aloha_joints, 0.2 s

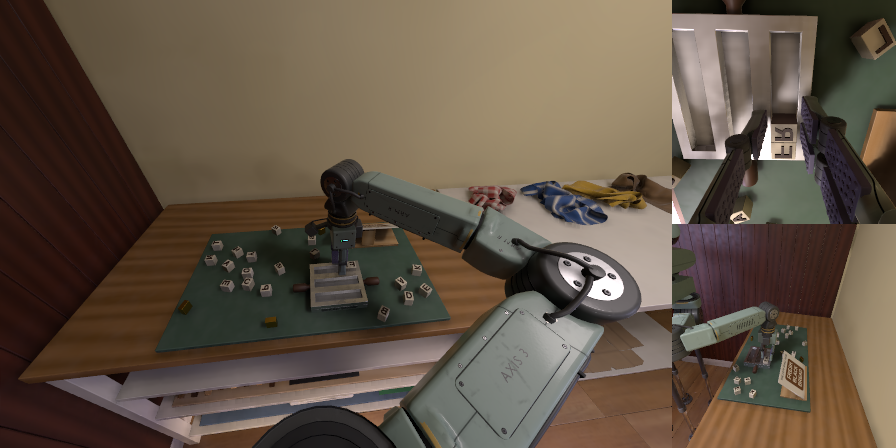R joints 70 102 -79 116 -74 94 -42, 644 -69 59, 0 0 -100, 100 1 0, 31. Torso joints 591. Base. Camera 242 -10 513, 78 -9 -62, -11 -99 0
[1.214, 1.778, -1.385, 2.033, -1.300, 1.638, -0.732, 0.26, 0.591, 0.000, 0.000, 0.000]

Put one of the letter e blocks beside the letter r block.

[1.208, 1.804, -1.347, 2.013, -1.261, 1.664, -0.743, 0.26, 0.591, 0.000, 0.000, 0.000]
